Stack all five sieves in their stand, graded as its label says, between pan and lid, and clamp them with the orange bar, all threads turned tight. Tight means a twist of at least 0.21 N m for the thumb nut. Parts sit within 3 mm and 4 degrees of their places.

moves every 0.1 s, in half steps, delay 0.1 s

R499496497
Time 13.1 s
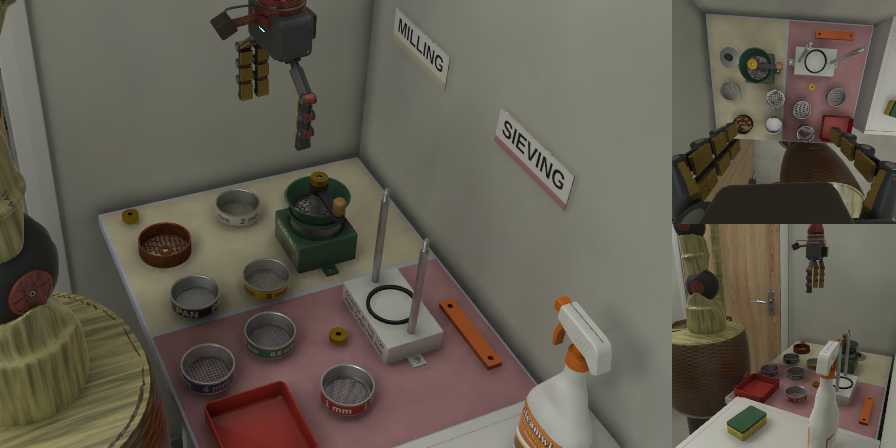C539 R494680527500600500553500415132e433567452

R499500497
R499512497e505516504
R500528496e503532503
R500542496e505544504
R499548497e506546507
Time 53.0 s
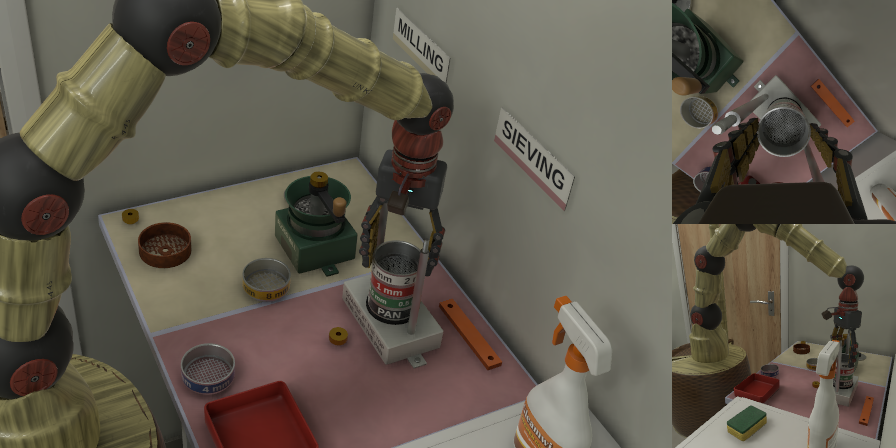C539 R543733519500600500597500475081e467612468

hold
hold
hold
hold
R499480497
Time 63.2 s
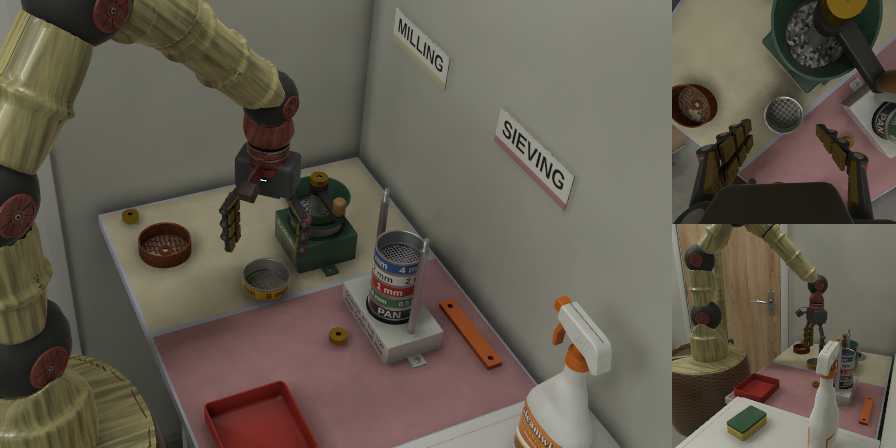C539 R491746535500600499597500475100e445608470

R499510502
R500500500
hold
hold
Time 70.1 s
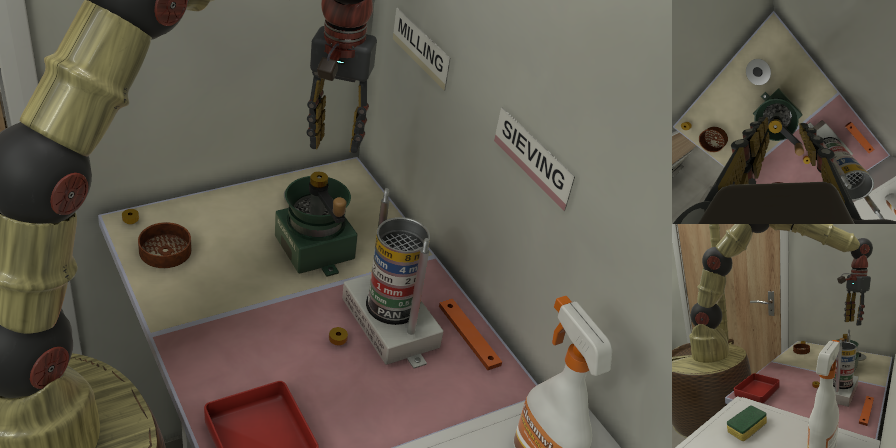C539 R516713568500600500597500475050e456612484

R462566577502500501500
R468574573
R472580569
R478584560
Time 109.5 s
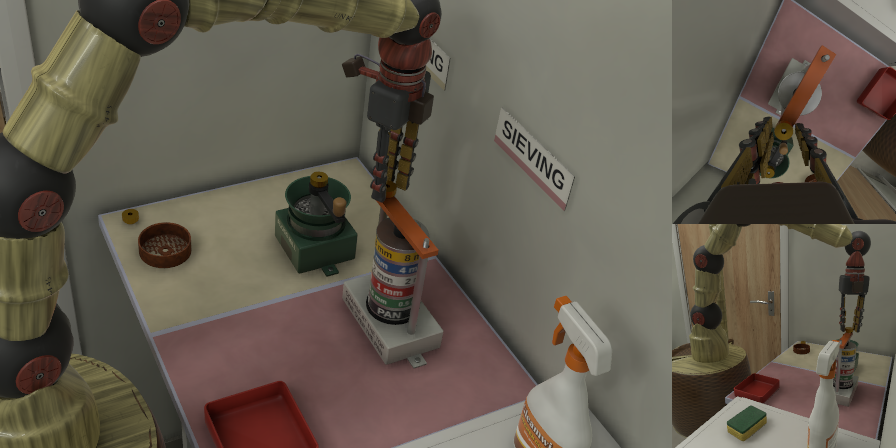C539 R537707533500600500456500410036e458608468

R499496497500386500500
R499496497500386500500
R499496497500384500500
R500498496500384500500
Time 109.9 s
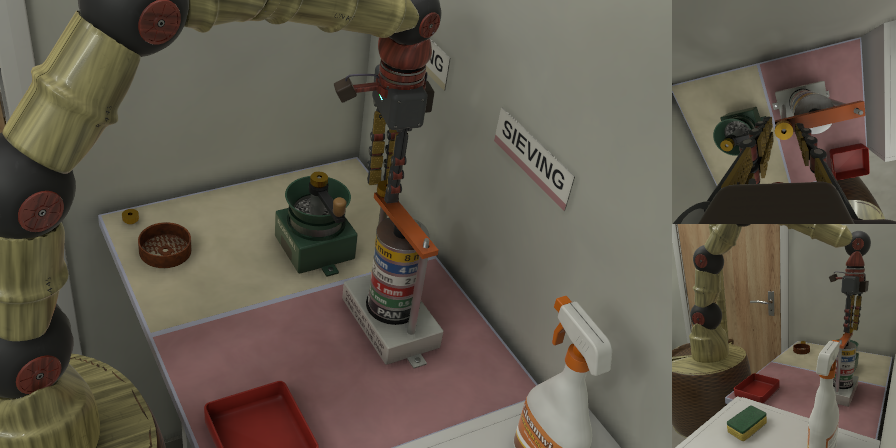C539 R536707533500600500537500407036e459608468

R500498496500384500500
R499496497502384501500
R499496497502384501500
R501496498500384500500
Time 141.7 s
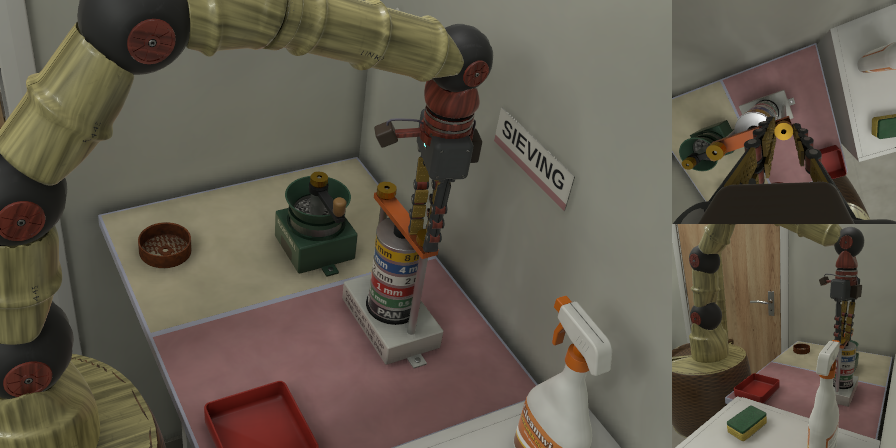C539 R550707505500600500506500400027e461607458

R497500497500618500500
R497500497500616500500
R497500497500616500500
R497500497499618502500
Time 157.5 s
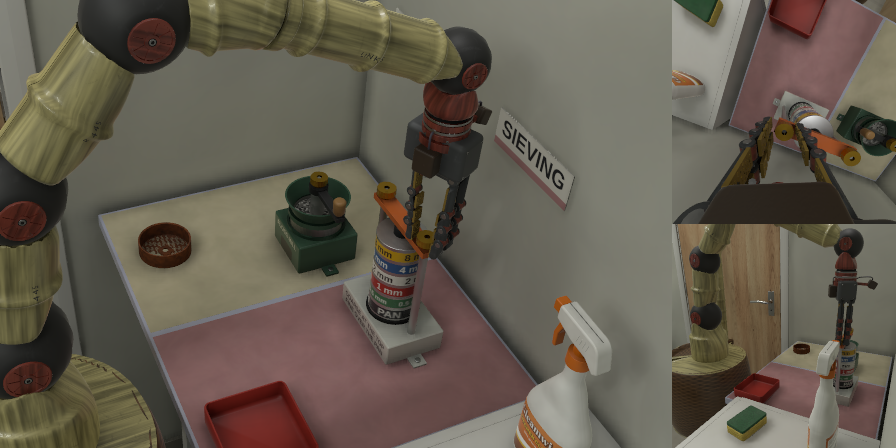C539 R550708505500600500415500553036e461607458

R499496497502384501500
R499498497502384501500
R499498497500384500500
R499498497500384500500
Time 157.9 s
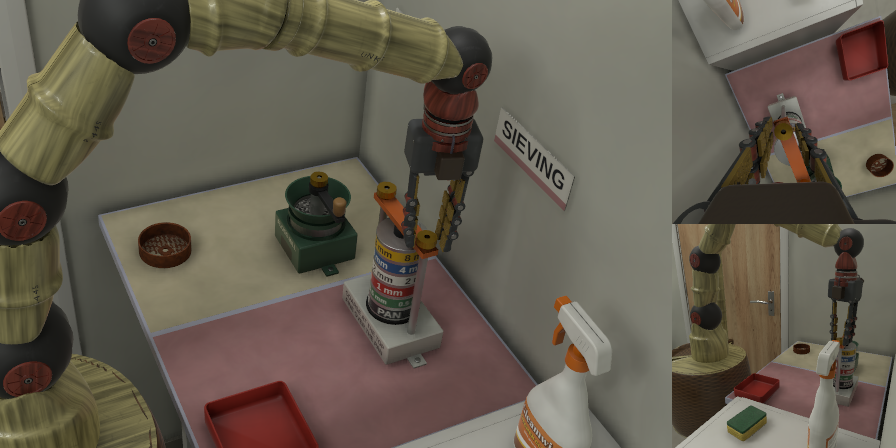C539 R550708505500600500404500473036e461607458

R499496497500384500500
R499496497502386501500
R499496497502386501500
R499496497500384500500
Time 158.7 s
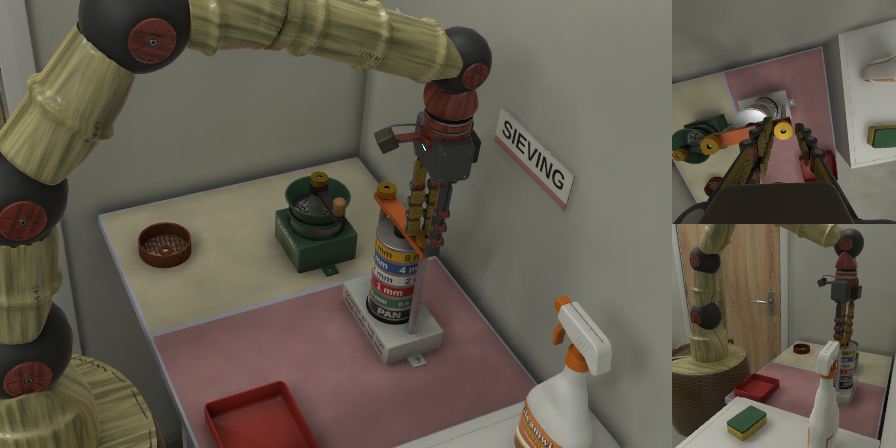C539 R550708505500600500537500407036e461607459

R499496497500384500500
R499496497501384498500
R498498499501384498500
R499498497500386500500
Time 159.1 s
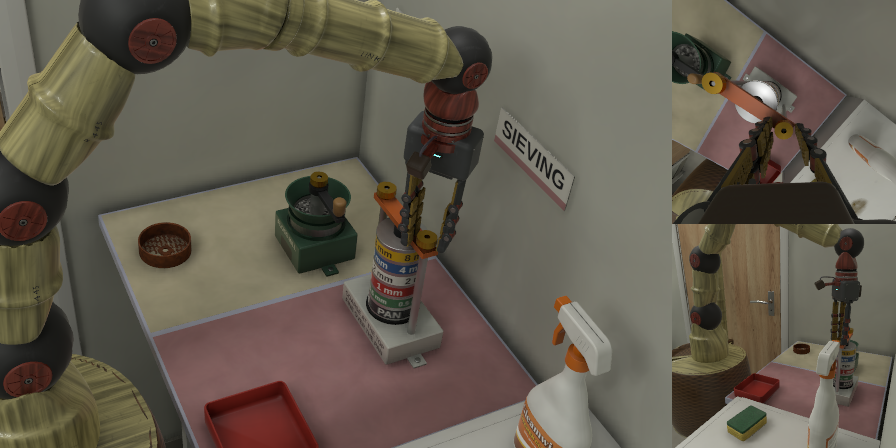C539 R550708505500600500594500466036e461607458

R499498497500386500500
R499496497502384501500
R499496497502384501500
R499496497500384500500
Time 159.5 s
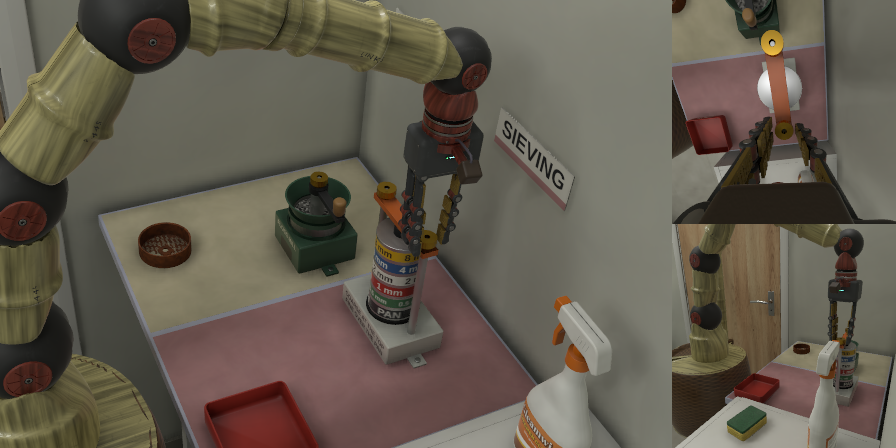C539 R550708505500600500589500546036e461607458

R499498497500384500500
R498496499500384500486
R498496499500384500500
R499496497503392499500
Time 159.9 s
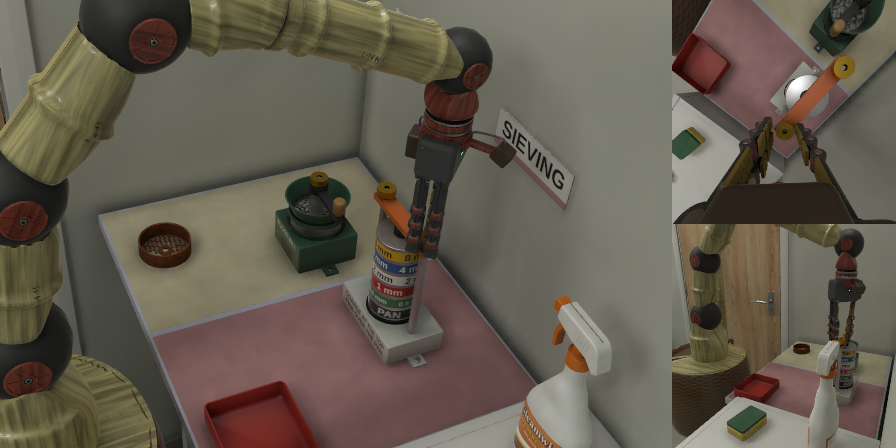C539 R550708505500600500525500597036e461607459

R499498497503432499500
R499498497500474500500
hold
hold
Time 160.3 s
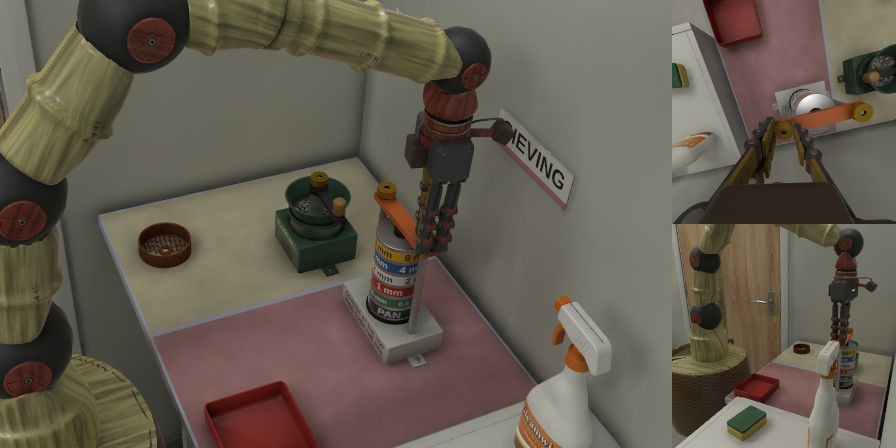C539 R550708505500600500473500596028e461607458

hold
hold
R498496495500546500500
R498498495500594500500
R498498495500616500500
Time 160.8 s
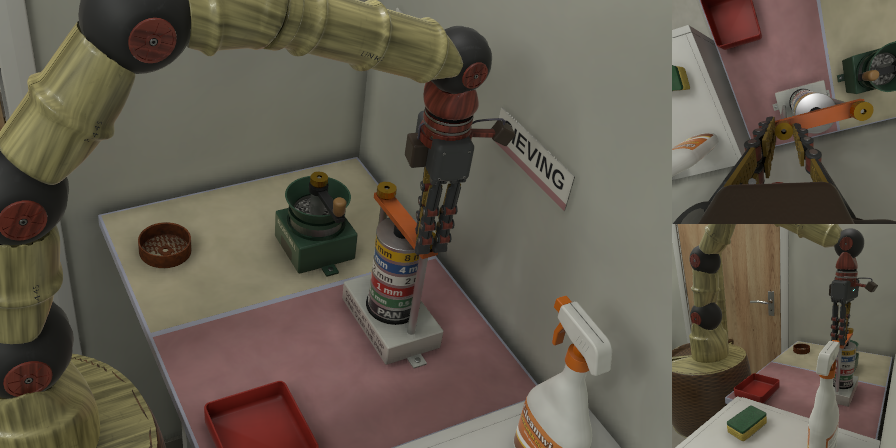C539 R550708505500600500484500599027e461607458

R498498495500616500500
R498498495500618500500
R497496497500618500500
R497496497500618500500
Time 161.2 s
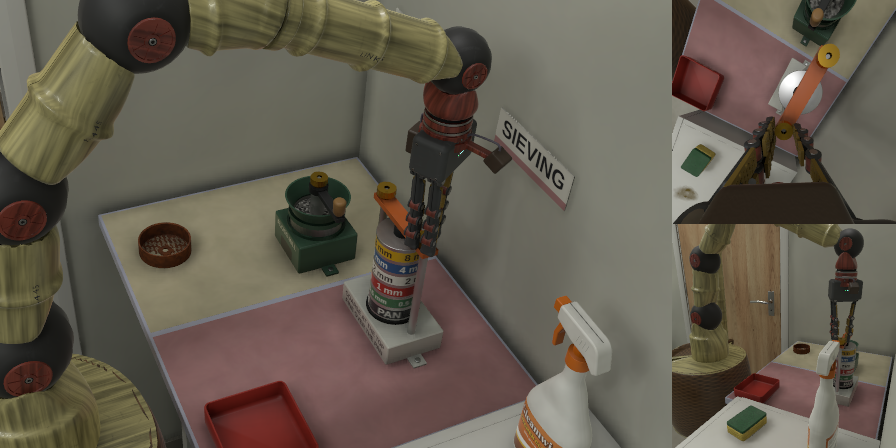C539 R550708505500600501562499578027e461606458

R497496497500618500500
R497498497500618500500
R497498497499616502500
R497498497499616502500
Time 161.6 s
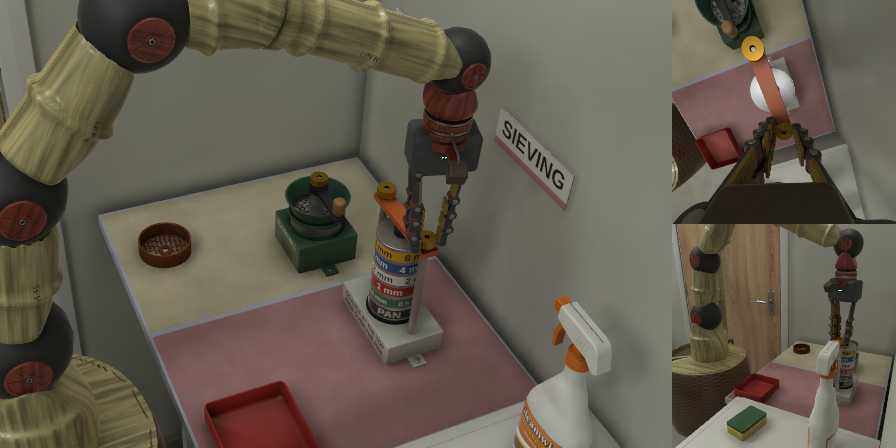C539 R550708505500600501600500506027e460606458

R497498497500618500500
R497498497500618500500
R497498497500618500500
R497498497499618502500
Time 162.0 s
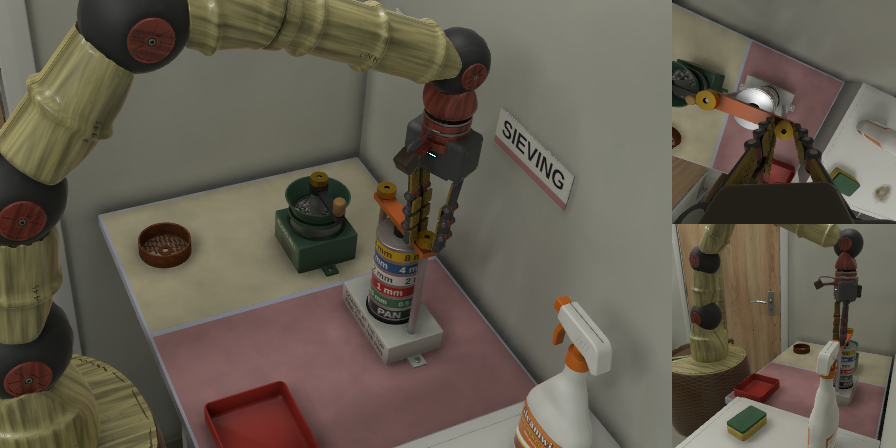C539 R550708505500600501571500430027e460606458

R497498497499616502500
R497498497500616500500
R497498497500618500500
R497496497500618500500
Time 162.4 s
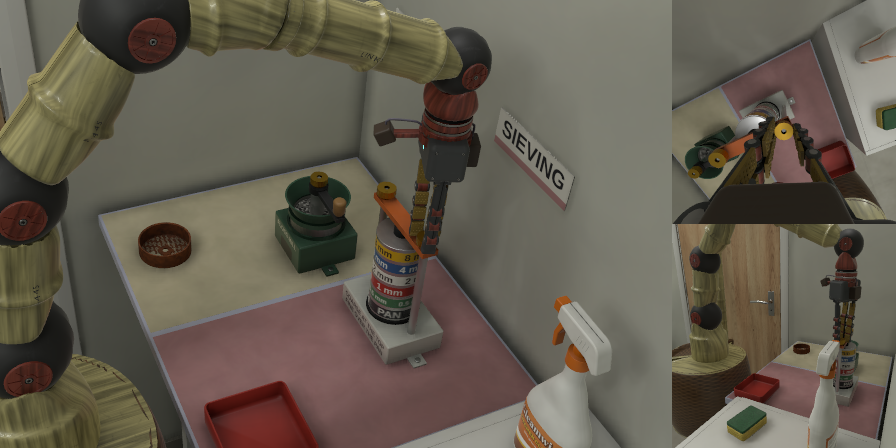C539 R550708505500600501496501400027e461606458

R499496497499616502500
R499498497499616502500
R499498497500616500500
R498498495498616499500
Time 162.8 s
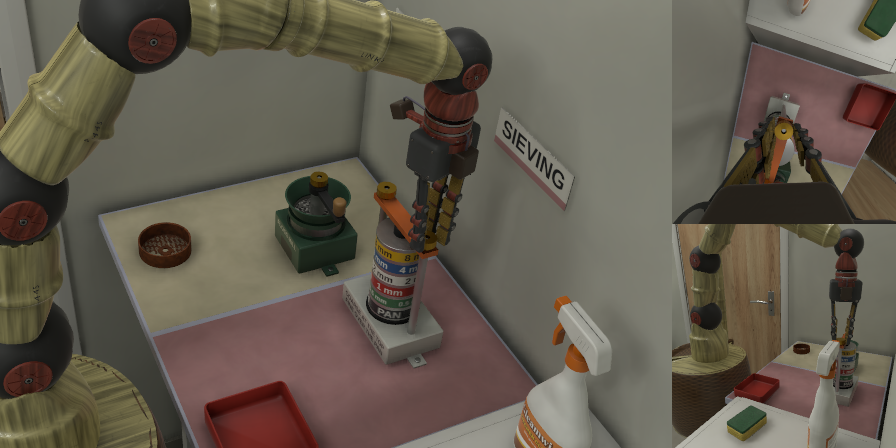C539 R550708505500600501423500437027e461607458

R498498495498616499500
R498498495500616500500
R498498495500616500510
R498498495500616500508
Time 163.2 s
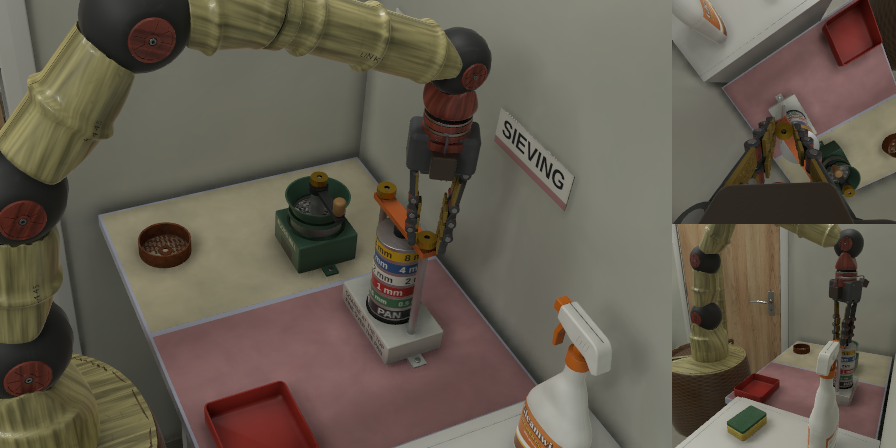C539 R550708505500600501401500515027e461606458

R498498495497608501500
R498498495497570501500
hold
hold
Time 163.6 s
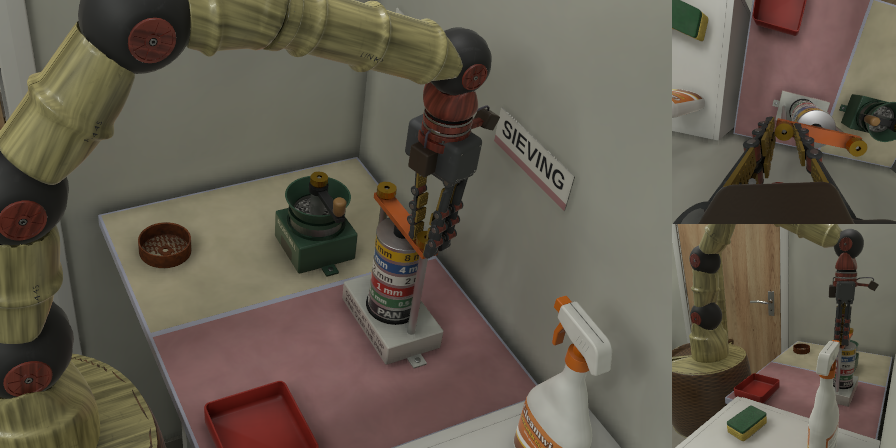C539 R550708505500600500435500576031e461607458

R500496500
hold
hold
hold
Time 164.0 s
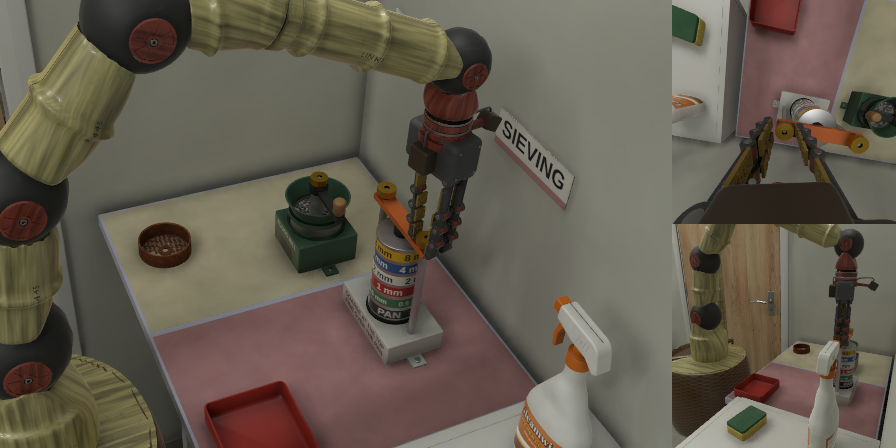C539 R550708505500600500436500577035e461607459

R499496497502454501500
R499496497502408501500
R499498497501386498500
R499498497501384498500
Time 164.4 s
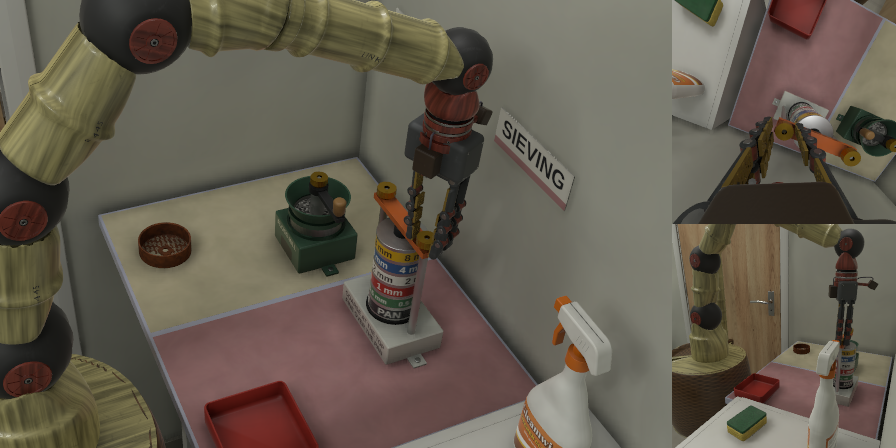C539 R550708505499600500415499553035e461607459

R496496498500384500500
R499496497500384500500
R499498497502384501500
R499498497502384501500
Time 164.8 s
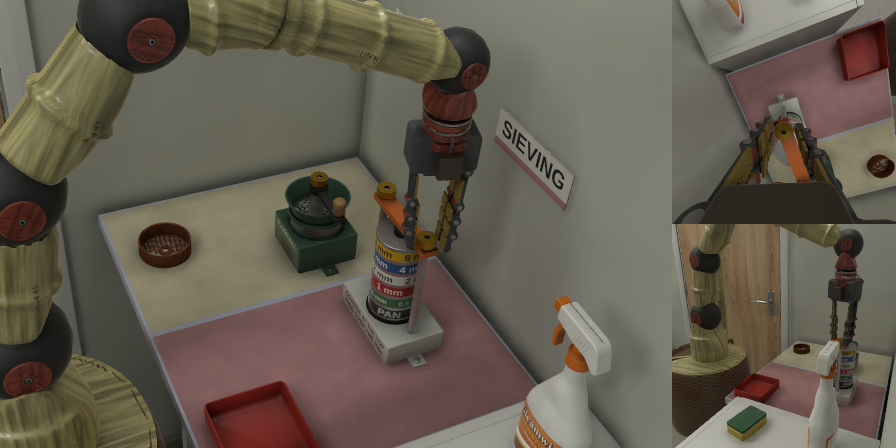C539 R550708505500600500404500473035e461606458

R499496497500386500500
R499496497500386500500
R499496497500384500500
R499498497500384500500
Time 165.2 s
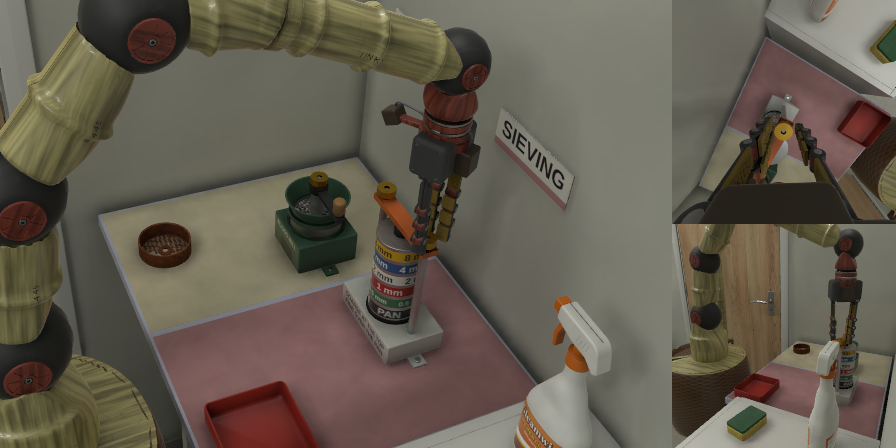C539 R550708505500600500455500410035e461607458

R499498497500384500500
R496498498500384500500
R498496499500384500500
R499496497500384500500
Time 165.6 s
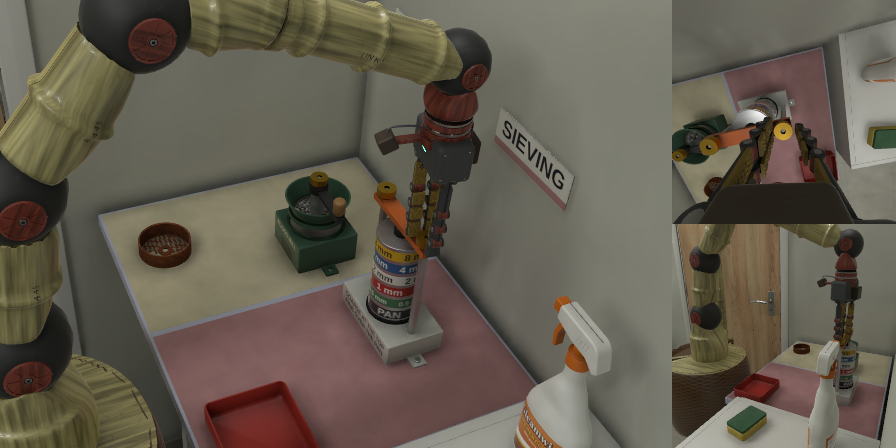C539 R550708505500600500537500407035e461607458

R499496497500384500500
R499498497502384501500
R499496497502386501500
R499496497500386500500
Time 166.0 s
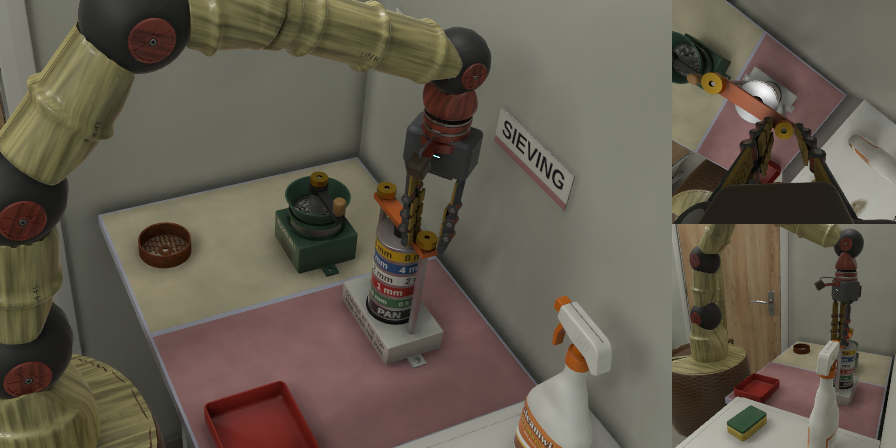C539 R550708505500600500594500466035e461607458

R499496497500384500500
R498498499500384500500
R499498497502384501500
R499498497503384499500
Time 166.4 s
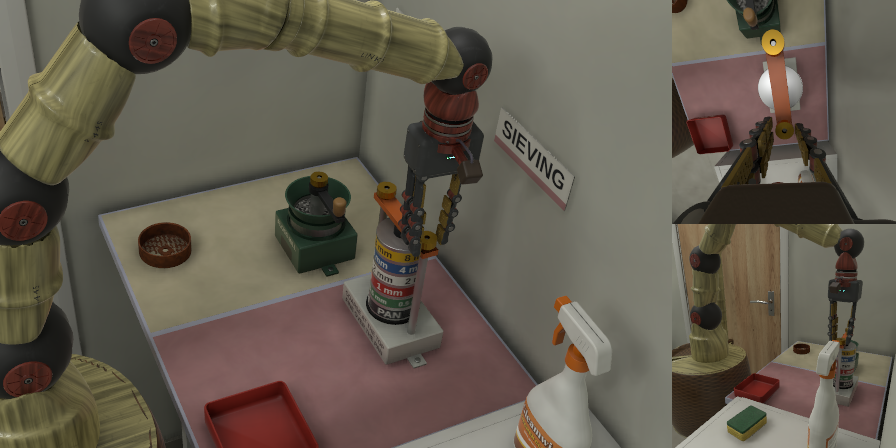C539 R550708505500600500589500546035e461607459

R499496497503384499500
R499496497500384500480
R499496497500384500500
R498498499500392500500
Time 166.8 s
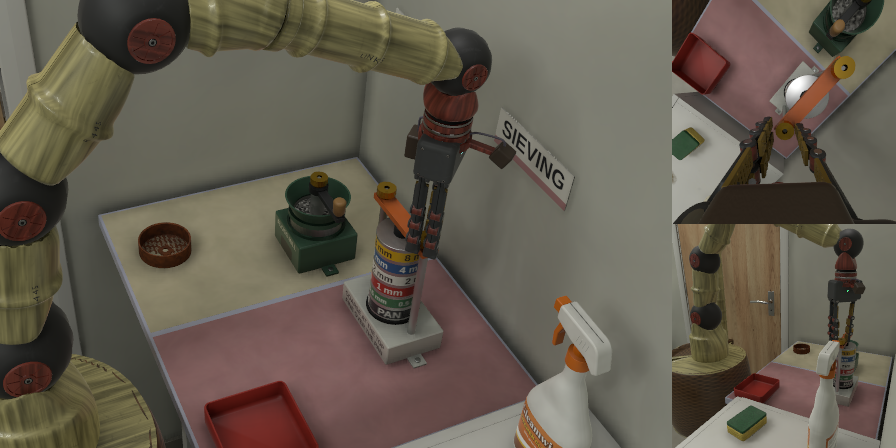C539 R550708505500600500525500597035e461607458

R498498499500432500500
R499496497500474500500
hold
hold
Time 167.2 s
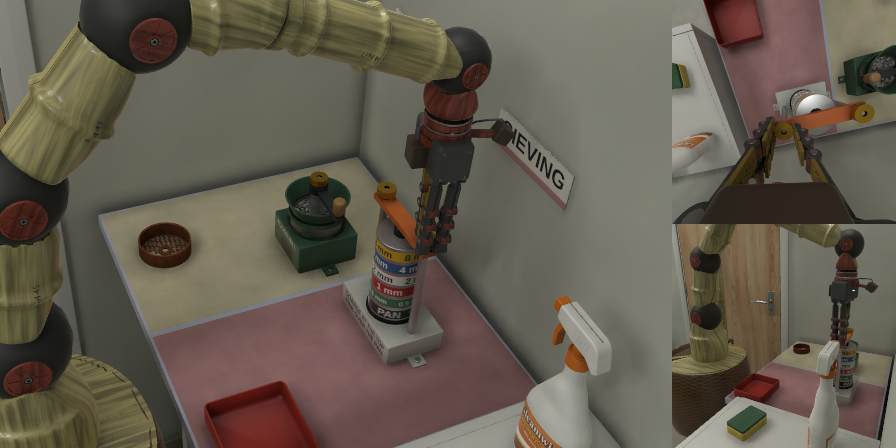C539 R550708505500600500473500596028e461607459

hold
hold
R500496496501546498500
R500496496500594500500
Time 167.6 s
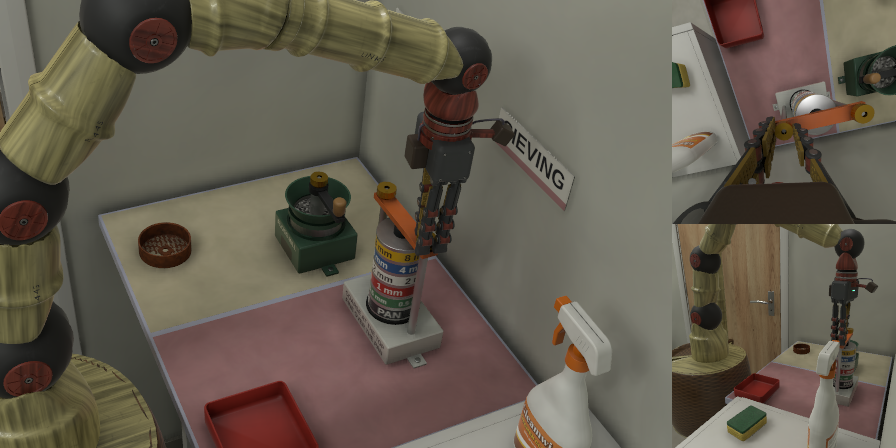C539 R550708505500600500473500596027e461607459

R500496496500616500500
R500496496500616500500
R498496495500616500500
R498496495498618499500
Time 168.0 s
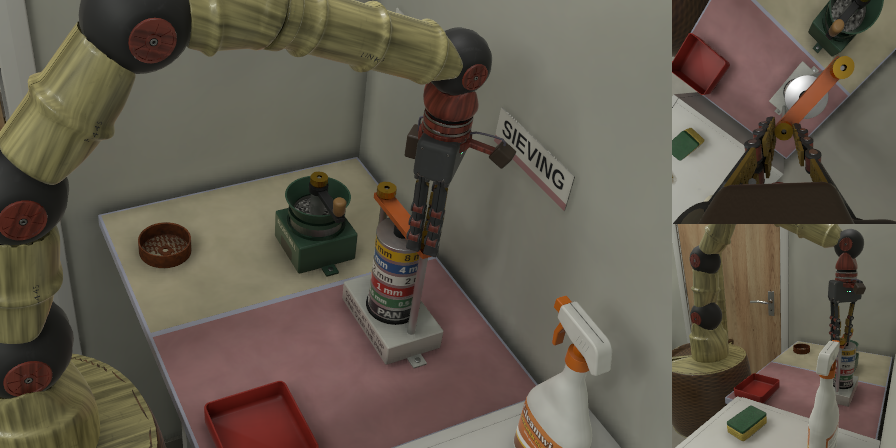C539 R550708505500600501544500590027e461607458

R498496495498618499500
R498496495500618500500
R498496495500616500500
R498496495500616500500
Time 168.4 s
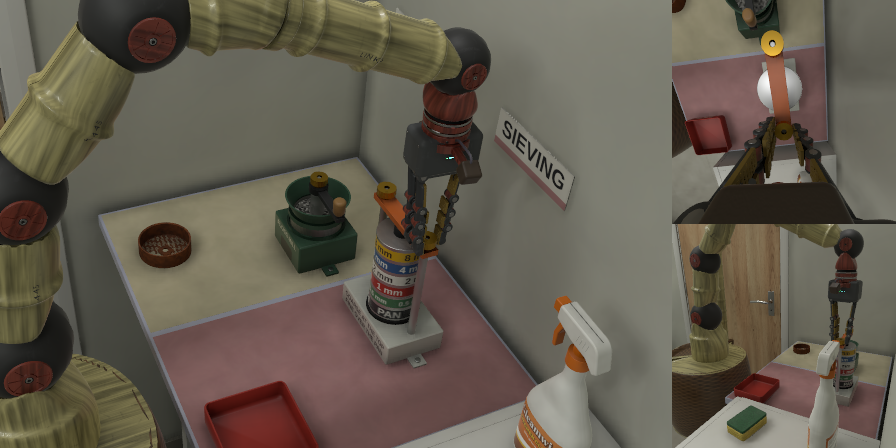C539 R550708505500600500596500527027e461606458

R498496495499618502500
R498496495499618502500
R498496495500618500500
R498496495500616500500
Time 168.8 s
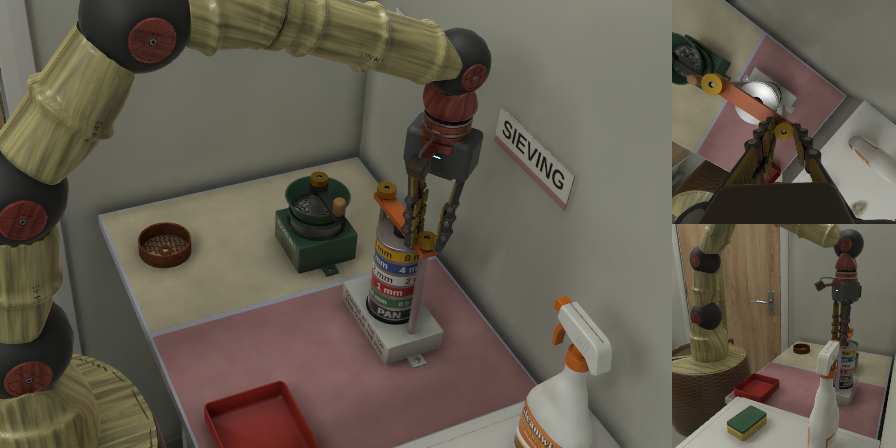C539 R550708505500600501585500447027e461606458

R497496497499618502500
R499496497499620502500
R503496499500620500500
R500496496500618500500
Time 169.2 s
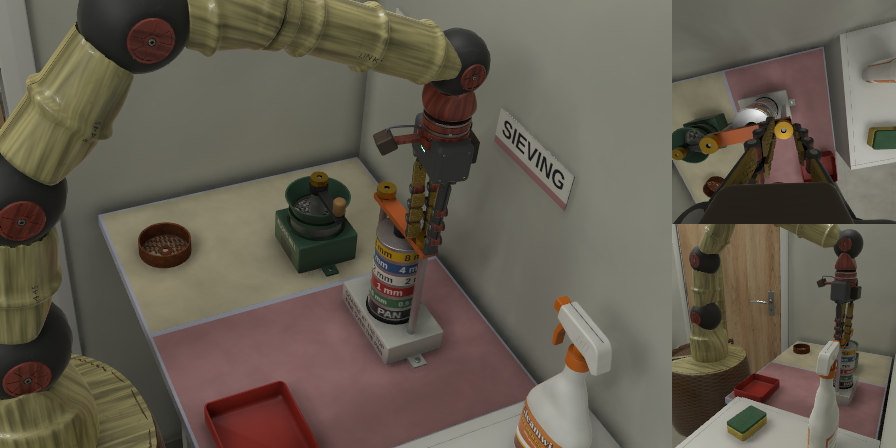C539 R550708505500600500518500402028e461607459

R497496497500618500500
R499496497498616499500
R497496497498616499500
R499496497500614500500
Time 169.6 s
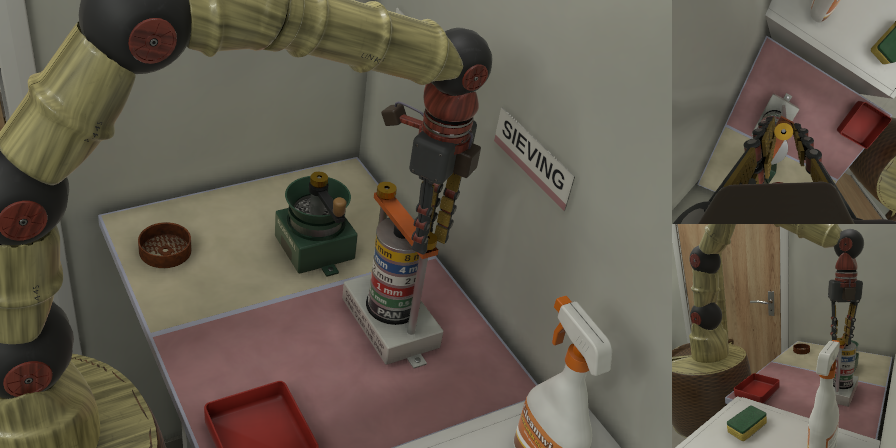C539 R550708505500600500439500421028e461607459

R500498496500604500500
R499498497500590500500
R499498497500568500500
R498498495500548500500
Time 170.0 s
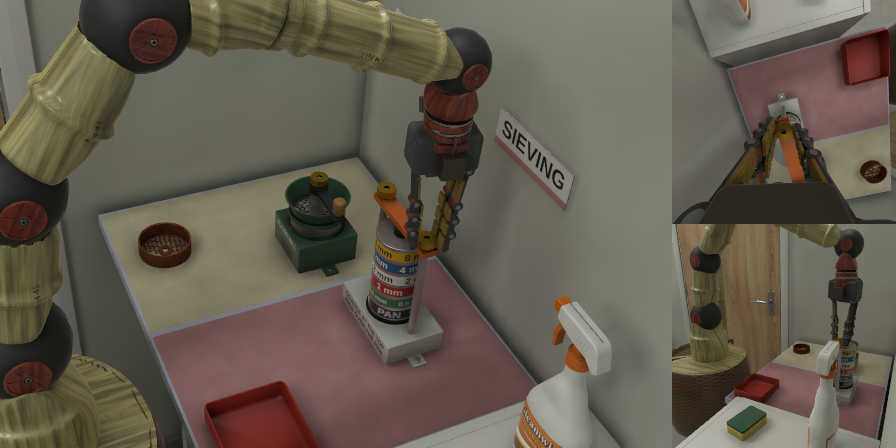C539 R550708505500600500402500482028e461607459

R498498495500526500500
R499498497500510500500
R499498497
hold
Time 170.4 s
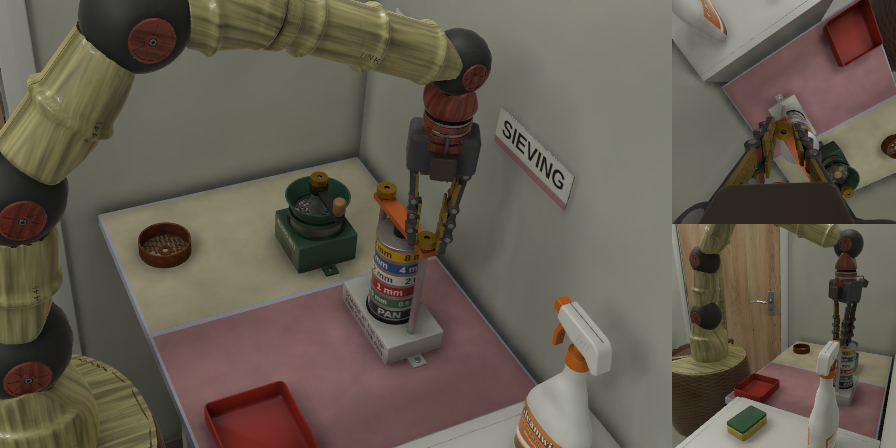C539 R550708505500600501400500504027e461607458

R499498497500502500513
hold
hold
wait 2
R499496497
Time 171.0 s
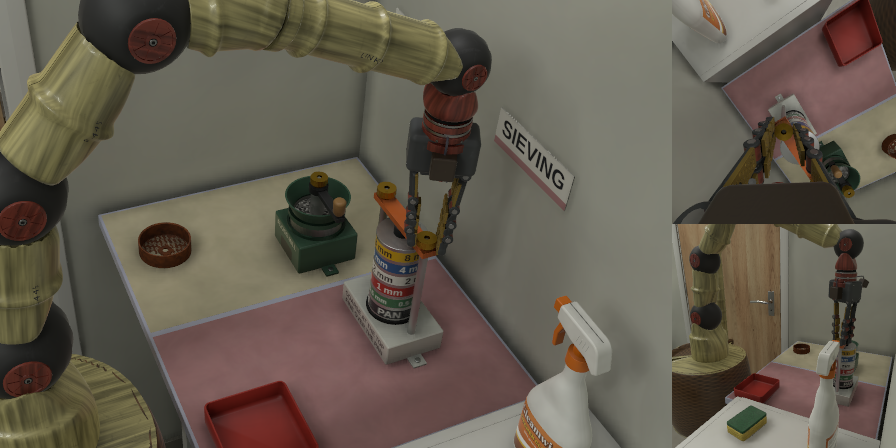C539 R550708505500600500400500505031e461607458

hold
hold
hold
hold
R498478499
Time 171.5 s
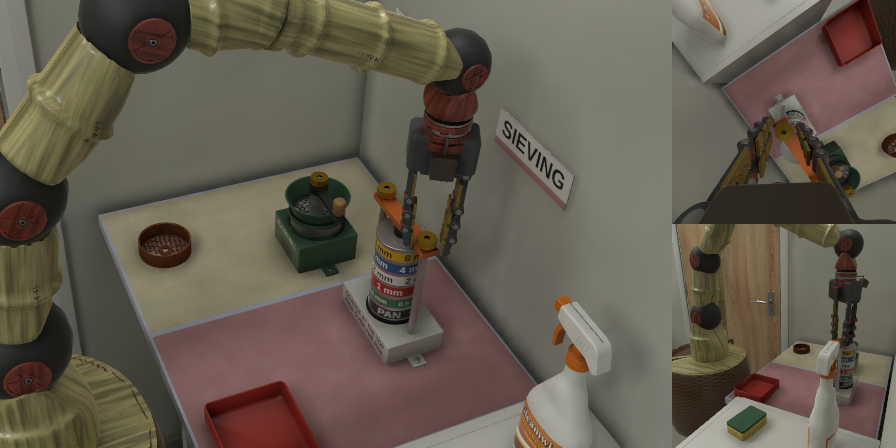C539 R550708505500600500400500505040e461607458

R497462503500498500500
R489460519500492500500
R480476537500486500500
R477490542500474500500
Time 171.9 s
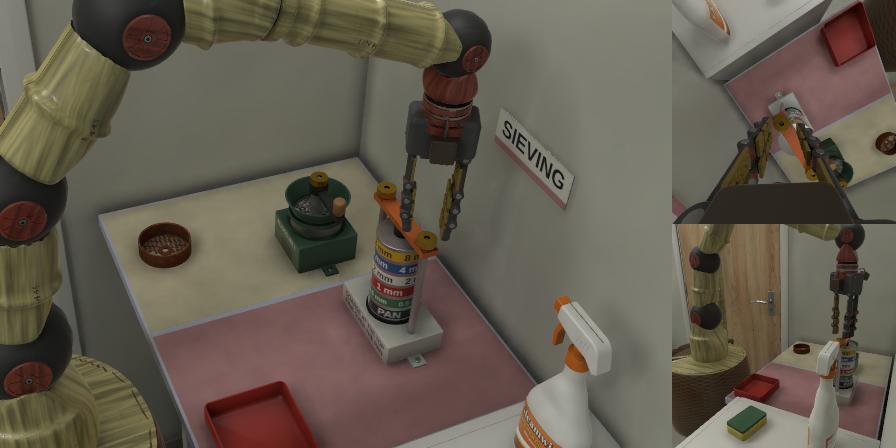C539 R549702508500600500400500501040e459606458

R480496537500464500500
R482496531500460500500
R485496529502460501500
R485496529502460501500
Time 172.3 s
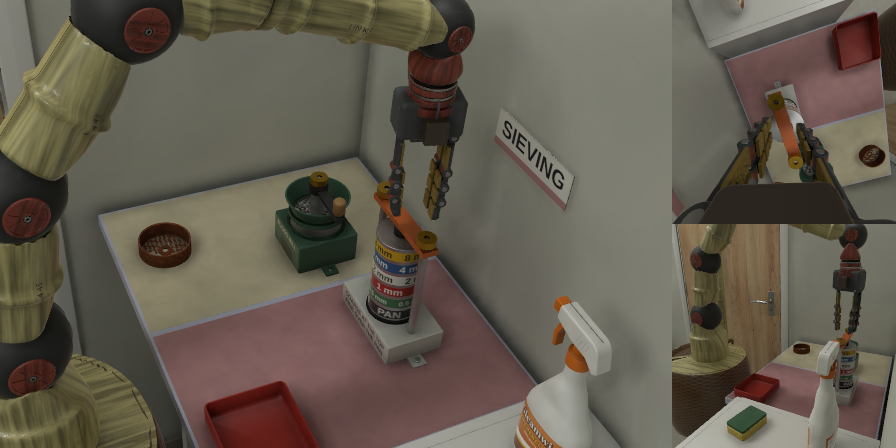C539 R545702516500600500403500476040e458606461

R484496526500460500500
R484496528500460500500
R483498530502460501500
R484498532502462501500
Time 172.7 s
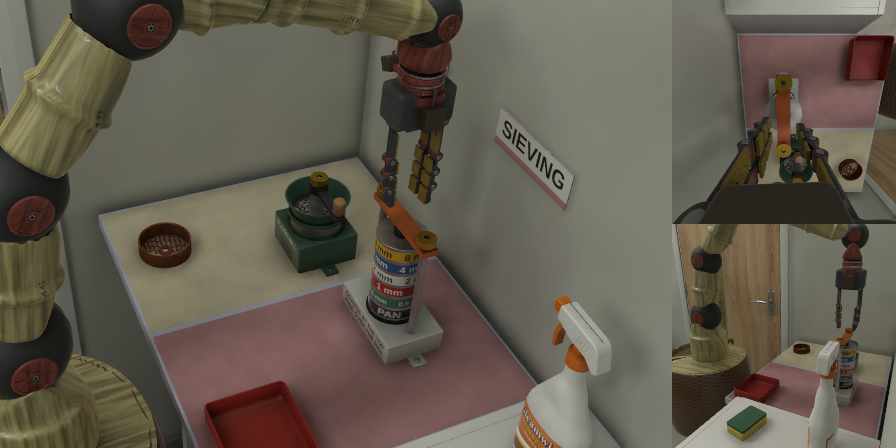C539 R542702523500600500414500449040e458606463

R483500534500466500500
R479510539500478500500
R479522539502492501476
R485528524
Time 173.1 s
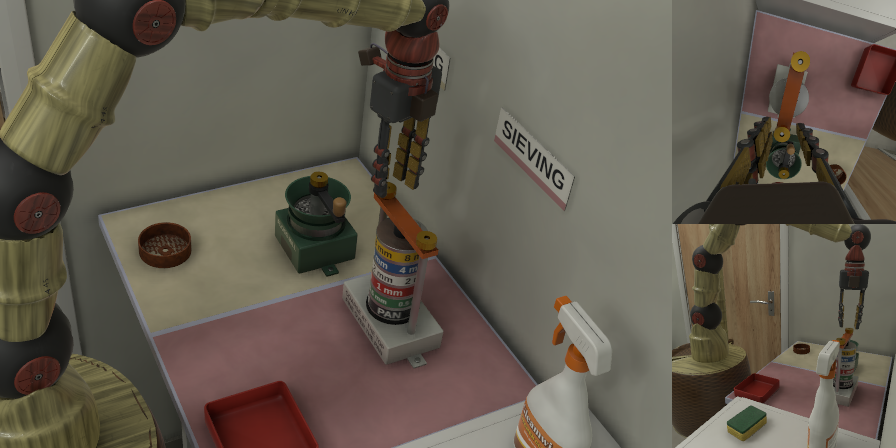C539 R538704531500600500426500432040e458607466

R495524507
R500512496
hold
hold
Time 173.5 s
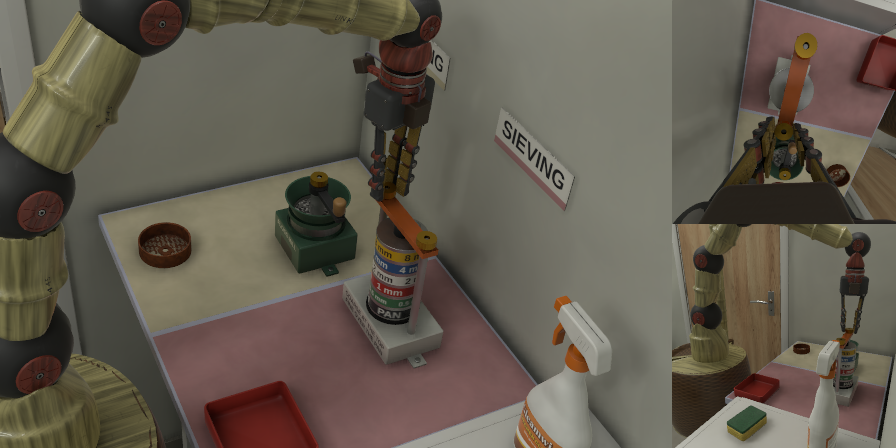C539 R537708533499600500426500433028e459608468

hold
hold
R499496497500530500500
R499496497498562499500
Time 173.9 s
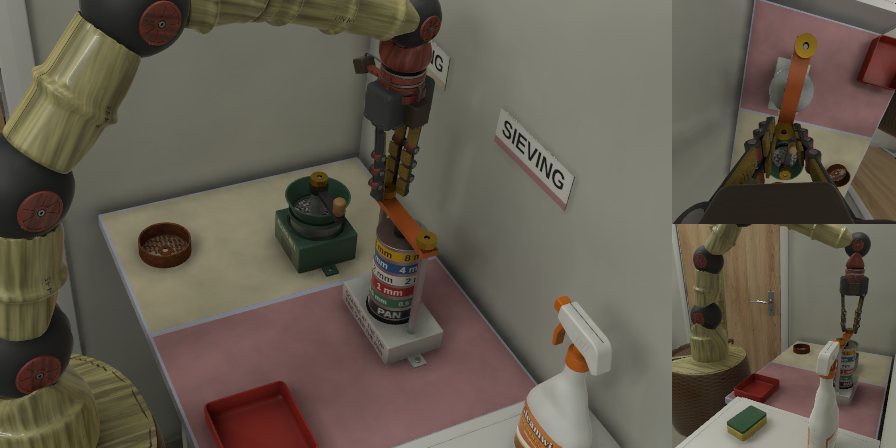C539 R537708533499600500425500434027e459608468

R499496497498578499500
R501496498501578498500
R500496496501578498500
R500496496500578500500
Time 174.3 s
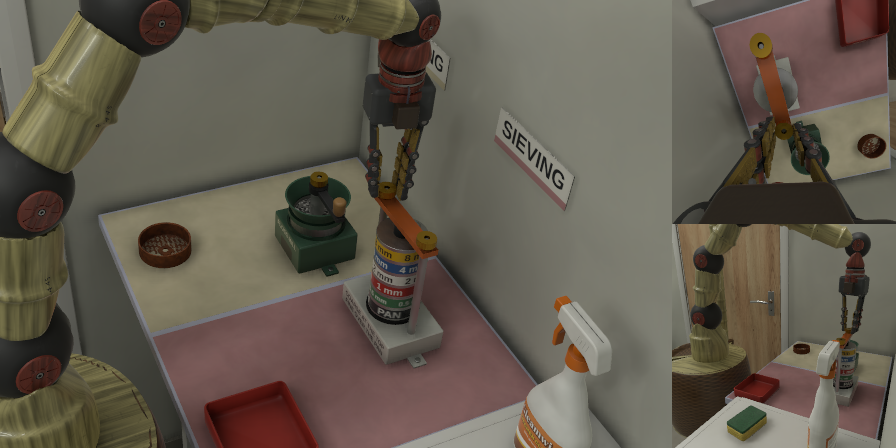C539 R536708533500600500402500481027e459608469

R500496496500582500500
R502496496500580500500
R502496496500566500500
R500498496500548500500
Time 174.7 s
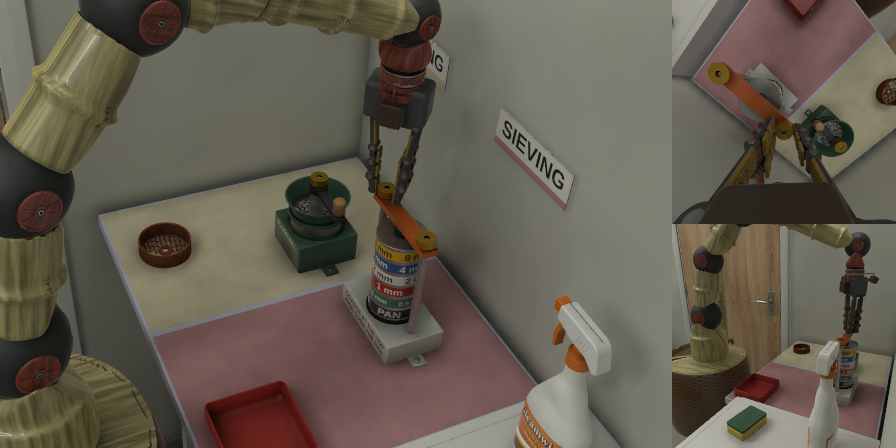C539 R537708533499600500407499536028e459608468

R500498496501526498500
hold
R502496496498502499500
hold
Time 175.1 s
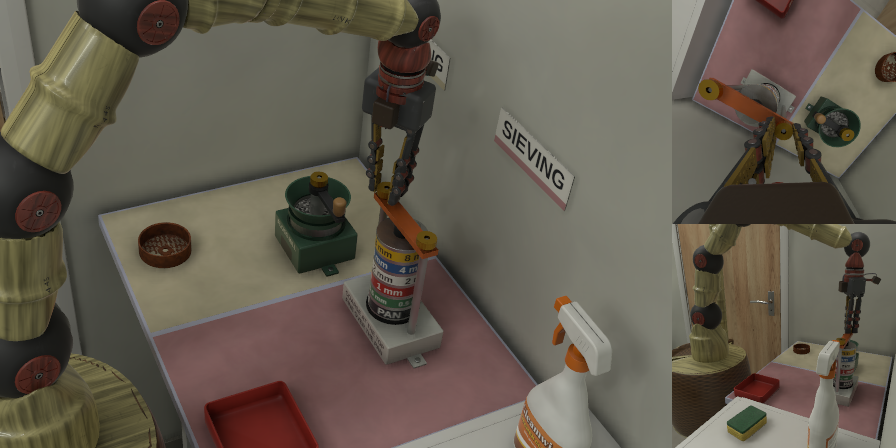C539 R536708533500600501414499550027e459608468

hold
R502496496501500498513
hold
hold
